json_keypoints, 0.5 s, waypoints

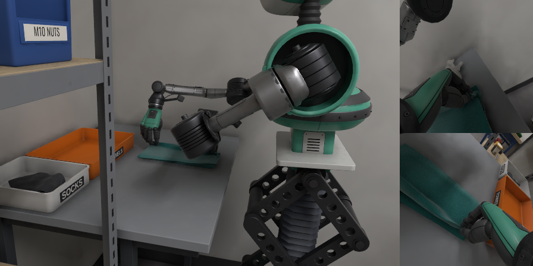R 541 -262 34, 0 -21 -98, 0 98 -21, 1, tips 15 36 125, 21 51 126, 4 53 125, -13 47 122, -28 49 110. L 296 -254 34, 0 -20 -98, -8 98 -20, 0, tips 12 -39 125, 22 -51 126, 1 -52 127, -13 -48 122, -28 -49 110. Base. Camera 106 942 470, 20 -94 -29, -97 -22 5
{"right": {"points": [540.8, -236.6, 151.7, 540.7, -271.7, 36.5, 540.6, -251.5, 32.2], "thumb": [15.2, 36.3, 124.6], "index": [21.0, 51.4, 125.7], "middle": [3.9, 52.7, 125.0], "ring": [-12.7, 47.3, 121.7], "little": [-27.5, 49.4, 109.6]}, "left": {"points": [296.1, -229.8, 151.1, 295.6, -243.8, 31.5, 297.2, -263.4, 35.5], "thumb": [12.4, -39.1, 124.8], "index": [22.3, -50.9, 125.8], "middle": [1.5, -52.1, 126.9], "ring": [-12.7, -47.6, 121.5], "little": [-27.7, -49.2, 109.6]}, "base": [0.0, 0.0, 0.000]}

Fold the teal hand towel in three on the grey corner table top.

{"right": {"points": [540.9, -240.4, 151.9, 540.8, -292.4, 40.3, 540.6, -238.4, 28.8], "thumb": [14.9, 21.7, 124.3], "index": [20.8, 71.8, 125.3], "middle": [3.9, 71.3, 125.2], "ring": [-12.3, 70.8, 121.4], "little": [-27.6, 71.1, 109.2]}, "left": {"points": [295.7, -234.2, 151.0, 293.7, -229.8, 27.7, 298.3, -286.1, 39.1], "thumb": [15.6, -20.5, 123.9], "index": [21.2, -72.5, 125.1], "middle": [4.1, -71.2, 125.2], "ring": [-12.2, -69.7, 121.1], "little": [-27.6, -70.6, 109.3]}}
